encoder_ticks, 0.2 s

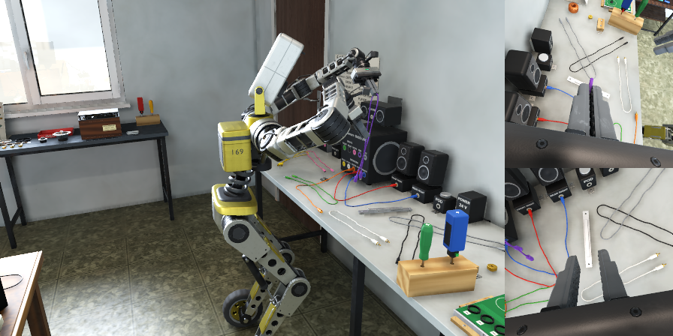R joints 142 63 -101 132 -81 88 68, 373 -219 339, 57 0 -82, 0 -100 0, 23. L joints 112 23 -75 61 -52 80 -35, 521 10 444, 8 -76 -65, -99 -11 0, 2. Torso joints 330. Base. Camera -253 -1503 698, 16 93 -33, 98 -18 -4
3663,2767,903,3548,1125,3052,2821,23,3319,2313,1198,2747,1456,2958,1650,2,330,0,0,2048

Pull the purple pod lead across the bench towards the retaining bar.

3663,2767,903,3548,1125,3052,2820,23,3311,2278,1195,2669,1449,2972,1609,0,330,0,0,2048
